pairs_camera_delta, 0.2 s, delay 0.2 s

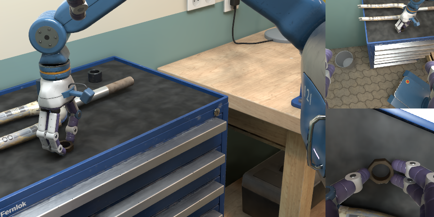R -205 69 1026, 2 91 42, -40 39 -83, 29, tips 0 -22 145, 12 25 147, -12 23 146. L -160 -93 536, -33 43 84, 84 -28 47, 126, tips 0 75 145, 12 -74 147, -12 -74 147. Camera 1474, -2 -91 -42

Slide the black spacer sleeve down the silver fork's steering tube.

R: position x=+46 y=-41 z=+23 rotation rx=+9.8 ry=+3.8 rz=+1.6 grip=-15 thumb thumb_x=+0 thumb_y=+15 thumb_z=-5 index index_x=+0 index_y=-14 index_z=-4 middle middle_x=+0 middle_y=-11 middle_z=-4 | L: position x=+1 y=-1 z=-1 rotation rx=+0.0 ry=+0.1 rz=+0.0
